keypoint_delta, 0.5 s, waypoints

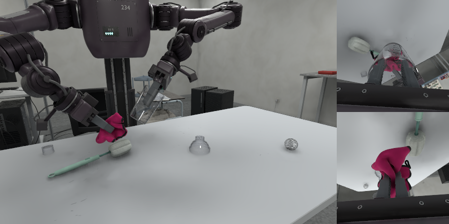R -184 198 547, 56 71 42, -57 -4 82, 8. L -67 131 591, -50 77 -40, 5 -43 -90, 32. Base. Camera 336, -1 27 96, 100 2 0

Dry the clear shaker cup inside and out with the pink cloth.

R490505507510483515513486506 L485498547450426481480481470 B500500500
